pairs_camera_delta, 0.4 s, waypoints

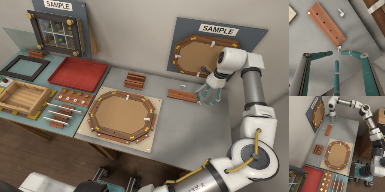R 330 18 782, -1 55 83, 100 -7 5, 34, tips 0 -23 199, 20 12 199, -21 12 200. Base. Camera 1583, 1 -55 -84

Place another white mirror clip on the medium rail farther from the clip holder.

position x=+12 y=+7 z=+9 rotation rx=+0.4 ry=-0.3 rz=-0.3 thumb thumb_x=+0 thumb_y=+0 thumb_z=+0 index index_x=+0 index_y=+0 index_z=+0 middle middle_x=+0 middle_y=+0 middle_z=+0 | base forward=+0 left=+0 turn_left=+0.0
